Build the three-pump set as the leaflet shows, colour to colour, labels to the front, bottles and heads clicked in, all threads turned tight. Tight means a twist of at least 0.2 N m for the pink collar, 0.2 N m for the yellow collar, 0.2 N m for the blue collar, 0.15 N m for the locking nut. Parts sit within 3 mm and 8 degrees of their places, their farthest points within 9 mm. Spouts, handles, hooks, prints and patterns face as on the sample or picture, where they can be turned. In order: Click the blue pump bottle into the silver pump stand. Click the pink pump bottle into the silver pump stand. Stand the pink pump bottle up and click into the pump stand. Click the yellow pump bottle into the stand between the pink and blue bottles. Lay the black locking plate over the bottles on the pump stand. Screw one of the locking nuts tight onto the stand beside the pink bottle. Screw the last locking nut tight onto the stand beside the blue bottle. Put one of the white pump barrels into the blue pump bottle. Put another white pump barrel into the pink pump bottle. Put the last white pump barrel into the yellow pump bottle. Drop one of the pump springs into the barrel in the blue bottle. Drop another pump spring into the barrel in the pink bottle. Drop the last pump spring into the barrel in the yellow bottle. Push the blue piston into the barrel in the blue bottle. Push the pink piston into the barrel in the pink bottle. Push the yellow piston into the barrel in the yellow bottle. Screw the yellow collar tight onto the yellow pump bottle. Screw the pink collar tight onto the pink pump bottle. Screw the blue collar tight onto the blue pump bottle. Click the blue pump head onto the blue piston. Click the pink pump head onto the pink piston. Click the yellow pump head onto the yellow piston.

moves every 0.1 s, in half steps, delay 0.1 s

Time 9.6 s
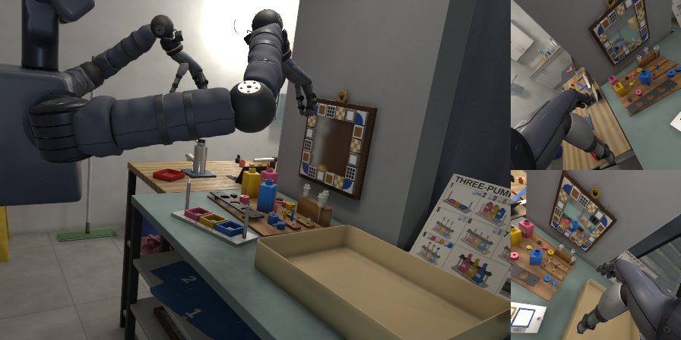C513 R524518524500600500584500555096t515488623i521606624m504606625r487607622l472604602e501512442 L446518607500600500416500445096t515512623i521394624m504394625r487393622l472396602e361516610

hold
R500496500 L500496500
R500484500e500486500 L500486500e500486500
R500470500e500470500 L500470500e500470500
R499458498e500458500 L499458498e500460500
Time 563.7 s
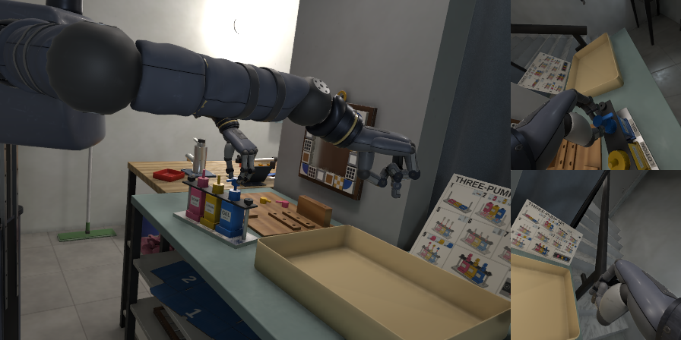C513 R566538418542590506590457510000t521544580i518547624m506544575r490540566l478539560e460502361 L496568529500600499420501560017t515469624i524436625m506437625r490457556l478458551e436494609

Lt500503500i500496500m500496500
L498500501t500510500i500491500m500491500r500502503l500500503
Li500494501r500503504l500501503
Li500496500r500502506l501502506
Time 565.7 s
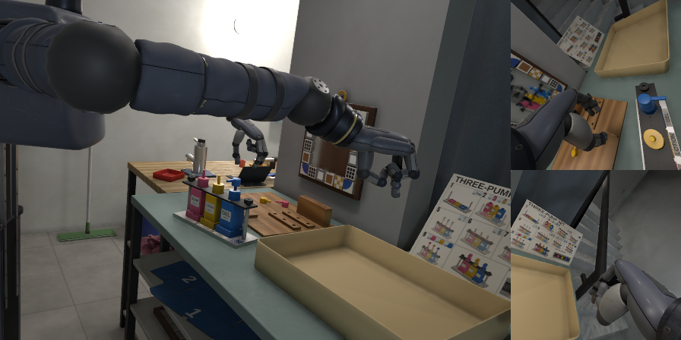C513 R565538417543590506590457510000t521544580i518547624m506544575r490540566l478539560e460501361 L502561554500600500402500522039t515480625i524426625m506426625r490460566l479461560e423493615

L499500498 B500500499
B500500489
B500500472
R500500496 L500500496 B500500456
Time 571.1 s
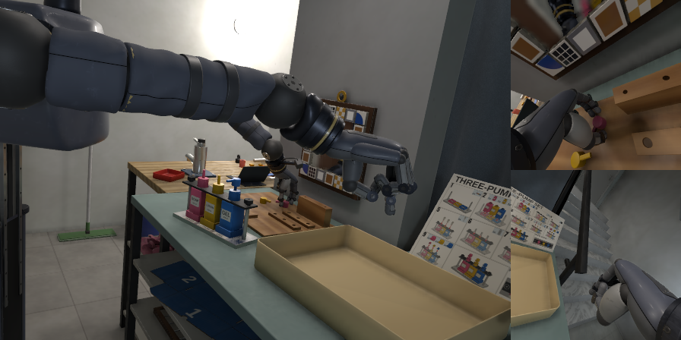C513 R555538392543590500590457497000t521544580i518547624m506544575r490540566l478539560e443502351 L541605608500600500436500423030t515475625i524430625m506431625r490460566l479461560e457513597

Lt500491497i499502499m500503498r500500498l500500498
Lt501485495i499505498m500506497r500500497
L500498500t501484495i499508498m500508497r500500497l501500497
L500486500r500500497e501486502
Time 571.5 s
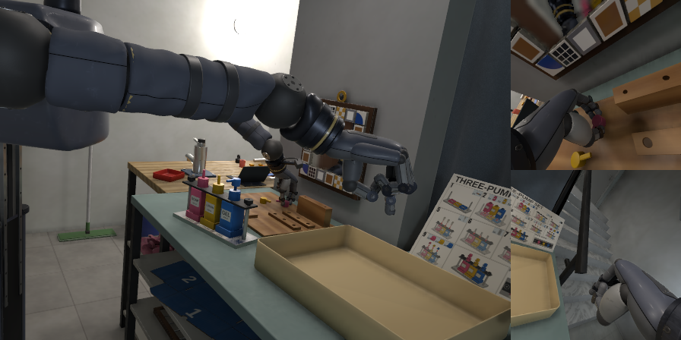C513 R555538392543590500590457497000t521544580i518547624m506544575r490540566l478539560e443502351 L541605608500600500436500423018t515468623i524435625m506435624r490460564l479461558e457513597

L498468496t501492498i499505499m500505499r500500497l501499497
L490450481500498500500r500500497
L480440461500494500500r500500497l500500498
L470438439500492500500t500490497r500500497l500500498
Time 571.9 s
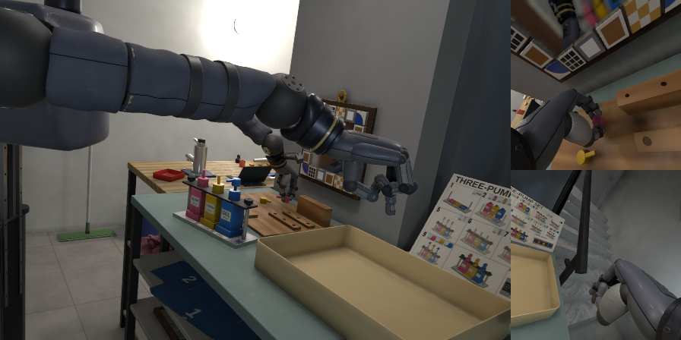C513 R555538392543590500590457497000t521544580i518547624m506544575r490540566l478539560e443502351 L541599606500600500436500423018t516468624i523435625m506435625r490460561l479460555e456509599

L464444422500490500500t501488497i499506499m500506498l500500498
L460448415500490500500t501487496i499507498m500507497r500499498l500499498e497470506
L460452410500488500500t501486496
L458452411499488503500t501485495i499508497m500508497l500499499
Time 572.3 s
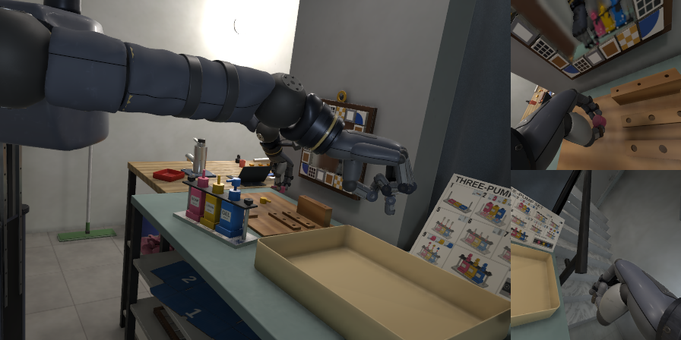C513 R555538392543590500590457497000t521544580i518547624m506544575r490540566l478539560e443502351 L533586591501600500442501419017t516468624i523435625m506436625r491460558l479460552e452503602

L458452411499488503500i499508498r499499499l500499499
L458452411498488501500
L460454410498490501500e526480477
L460454410499490503500r500498499
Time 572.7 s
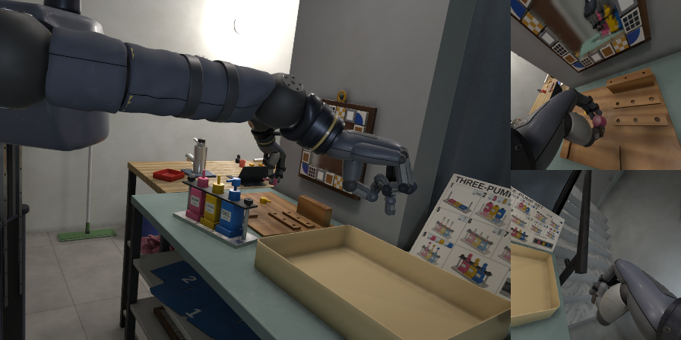C513 R555538392543590500590457497000t521544580i518547624m506544575r490540566l478539560e443502351 L524576572501600500449501414017t516468624i523436625m506436625r490459557l478459551e454499600

L457452410501488502500
L457452410501488502500
L460452410499488503500e542478455
L459454413498490501500e539476455
